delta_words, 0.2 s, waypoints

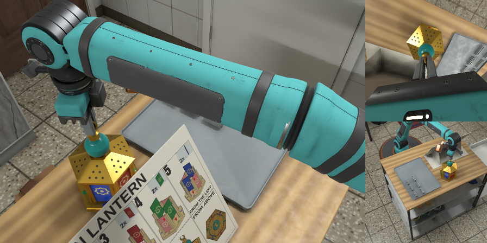R -196 547 450, 0 100 0, 8 0 100, 7. Base. Camera 1581, -2 77 64, 100 2 0

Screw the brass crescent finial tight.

R right 1 down 3 tipaway 0 close 6 B500500500
